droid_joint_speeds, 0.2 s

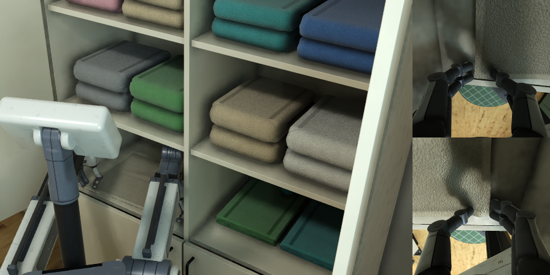R joints 20 108 8 0 -109 111, 433 -308 879, 0 0 -100, -65 -76 1, 28, tips 0 -22 145, 12 23 146, -12 22 146. L joints -18 102 247 0 -101 67, 675 -30 878, 0 -1 -100, -65 -76 0, 29, tips 0 24 145, 12 -22 146, -12 -21 147. Torso joints 472. Camera -979 -85 2026, 84 -20 -51, -21 -98 2

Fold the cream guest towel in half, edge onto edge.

[-0.03, 0.00, 0.004, 0.00, 0.00, 0.03, 0.85, 0.000, 0.018, -0.002, 0.000, -0.018, -0.003, 0.000, -0.023, -0.002, -0.01, 0.00, -0.004, 0.00, 0.00, 0.01, 0.82, 0.000, -0.020, -0.007, 0.000, 0.015, -0.002, 0.000, 0.012, -0.002, 0.000]
